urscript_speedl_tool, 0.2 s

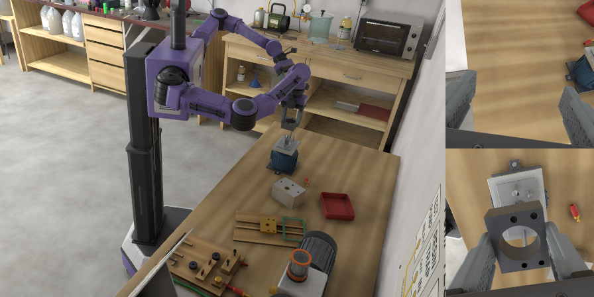R 327 705 1369, 0 100 0, 89 0 -46, 56. L 389 662 1688, 50 64 -58, -75 0 -66, 94. Base. Camera 934, 3 53 85, 100 -6 0

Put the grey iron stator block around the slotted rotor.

speedl(in_tool([0.002, 0.003, 0.102, 0.00, 0.00, 0.00]), a=5) # right
rq_move(131) # right
speedl(in_tool([0.000, 0.000, 0.000, 0.00, 0.00, 0.00]), a=5) # left
rq_move(0) # left
set_base([0.000, 0.000, 0.00])
